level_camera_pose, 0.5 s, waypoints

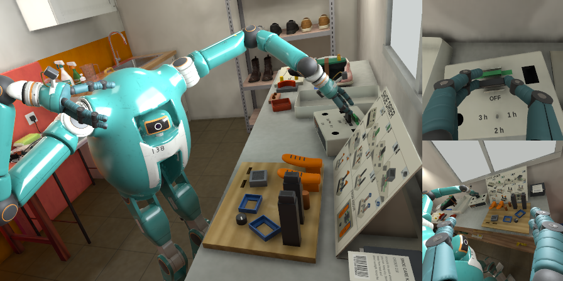R -312 199 731, 91 37 16, 3 34 -94, 126, tips 0 -75 146, 12 74 147, -12 74 147. L 432 510 1106, 61 79 -6, -27 14 -95, 38, tips 0 28 145, 12 -25 146, -12 -29 147. Base. Camera 644, -9 44 89, 98 20 0
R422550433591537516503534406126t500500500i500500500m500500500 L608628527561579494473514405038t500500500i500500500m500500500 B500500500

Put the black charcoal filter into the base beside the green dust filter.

L608633527561579495473515405021t500495499i500502500m500505499
